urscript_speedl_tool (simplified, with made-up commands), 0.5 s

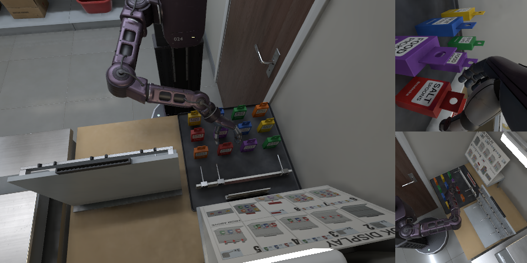R 143 785 367, 12 74 -66, 98 0 18, 62, tips 13 2 105, 18 76 106, 3 76 105, -10 77 102, -23 78 90. Base. Camera 1768, 3 89 46, 100 -4 0

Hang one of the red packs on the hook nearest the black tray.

speedl(in_tool([0.029, 0.000, 0.041, 0.00, 0.01, 0.00]), a=5)
rq_move(60)
set_thumb([0.000, 0.000, 0.000])
set_index([0.000, 0.000, 0.000])
set_middle([0.000, 0.000, 0.000])
set_ring([0.000, 0.000, 0.000])
set_little([0.000, 0.000, 0.000])
set_base([0.000, 0.000, 0.000])
